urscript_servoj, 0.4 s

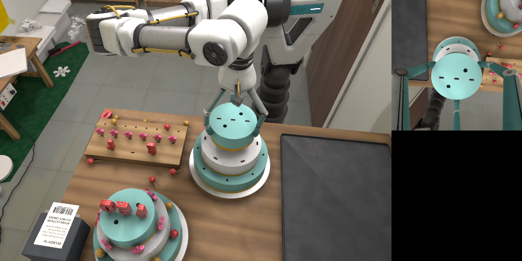R joints 114 65 -85 117 -73 106 2, 401 -246 1035, 0 0 -100, -61 -80 0, 118, tips 0 -65 199, 56 33 199, -57 33 200. Torso joints 273. Base. Camera 883 -343 1638, -61 0 -79, 5 100 -4
servoj([1.9942, 1.1375, -1.4782, 2.0419, -1.2716, 1.8496, 0.0311])
rq_move(83)
set_thumb([0.000, -0.065, 0.199])
set_index([0.056, 0.033, 0.199])
set_middle([-0.057, 0.033, 0.200])
set_torso([0.273])
set_base([0.000, 0.000, 0.0000])

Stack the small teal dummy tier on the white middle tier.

servoj([1.9842, 1.1424, -1.4809, 2.0472, -1.2802, 1.8392, 0.0284])
rq_move(105)
set_thumb([0.000, -0.052, 0.200])
set_index([0.038, 0.021, 0.199])
set_middle([-0.038, 0.022, 0.200])
set_base([0.000, 0.000, 0.0001])
